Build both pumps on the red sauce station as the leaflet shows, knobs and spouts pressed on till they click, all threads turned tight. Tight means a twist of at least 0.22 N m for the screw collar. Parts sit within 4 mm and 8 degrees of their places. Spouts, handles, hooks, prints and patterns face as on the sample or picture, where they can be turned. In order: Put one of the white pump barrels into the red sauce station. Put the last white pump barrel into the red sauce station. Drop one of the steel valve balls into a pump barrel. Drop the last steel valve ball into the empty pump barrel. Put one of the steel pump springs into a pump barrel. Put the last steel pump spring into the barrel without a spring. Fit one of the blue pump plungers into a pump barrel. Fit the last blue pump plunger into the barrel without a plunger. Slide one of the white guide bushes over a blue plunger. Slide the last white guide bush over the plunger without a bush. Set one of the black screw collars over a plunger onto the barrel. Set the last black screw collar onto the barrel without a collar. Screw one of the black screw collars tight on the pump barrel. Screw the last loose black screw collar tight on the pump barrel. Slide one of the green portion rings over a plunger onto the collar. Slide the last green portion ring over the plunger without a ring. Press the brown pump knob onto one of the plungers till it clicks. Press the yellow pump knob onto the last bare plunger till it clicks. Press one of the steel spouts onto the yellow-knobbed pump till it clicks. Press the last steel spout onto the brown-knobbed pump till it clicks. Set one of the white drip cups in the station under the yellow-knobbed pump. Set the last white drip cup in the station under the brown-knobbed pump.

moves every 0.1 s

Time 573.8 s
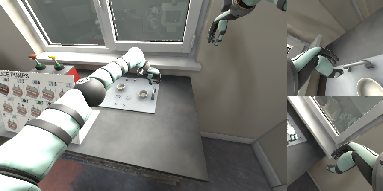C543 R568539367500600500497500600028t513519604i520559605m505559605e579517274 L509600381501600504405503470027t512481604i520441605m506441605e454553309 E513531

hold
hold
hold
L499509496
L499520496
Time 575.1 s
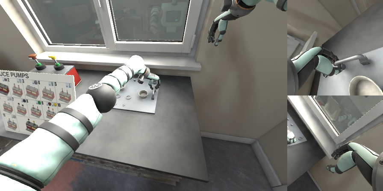C543 R568539367500600500497500600028t513519604i520559605m505559605e579517274 L510610381502600504404503471012t513473604i520448605m506449605e462557307 E513531

Lt500496500i500505500m500505500
Lt500496500i500505500m500503500
Lt500498500i500501500m500501500
Lt501494498i499502499m500502499
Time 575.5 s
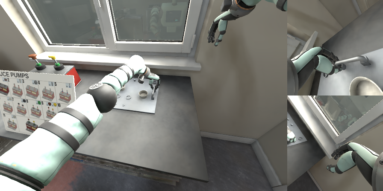C543 R568539367499600500497500600028t513519604i520559605m505559605e579517274 L510609382502600504405503470006t513471605i520451606m506453605e463557306 E513531

Lt501490496i499504498m499503498
Lm499504498
Lt500494498
Re494497501 Lt501496499i499506498m500502499
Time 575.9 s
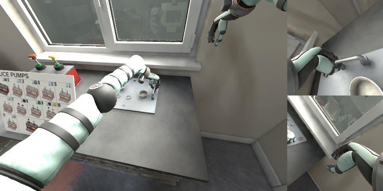C543 R568539367499600500497500600028t513519604i520559605m505559605e579517273 L510609382502600504405503470003t512468603i520450605m505455604e463557306 E513531

Re492493500
R499498497e491493500
Re491494500
hold
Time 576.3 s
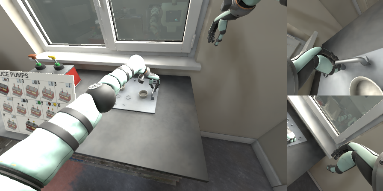C543 R568539367499600499497500600028t513519604i520559605m505559605e577512272 L510609382501600504405503470003t512469604i520451605m505456603e462557307 E513531

Lt502494498
Lm500501500
hold
Li499506498
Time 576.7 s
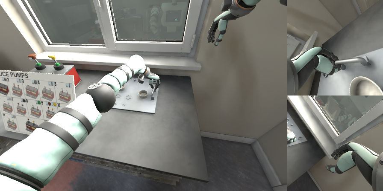C543 R568539367499600499497501600028t513519604i520559605m505559605e577512272 L510609382502600504405503470002t512468604i520451605m505457603e461557307 E513531

hold
R505502497 L498491495t502494498
R515507497 L498478495
R526513498 L499464494t502493498
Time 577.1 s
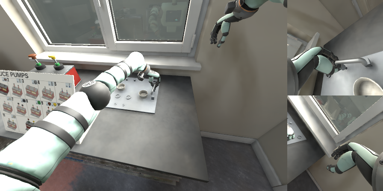C543 R572542367500600500497500600028t513519604i520559605m505559605e579513271 L510603381501600504405503470002t512468604i520451605m505457603e457556308 E513531

R535521498501500499500 L500453494i498507498e489476504
R537528497 L501447493m500501500e498471502
R534535497500499499500 L503444492t503492498e503472499
R526541497500499498500 L506445489i499508497e507473499
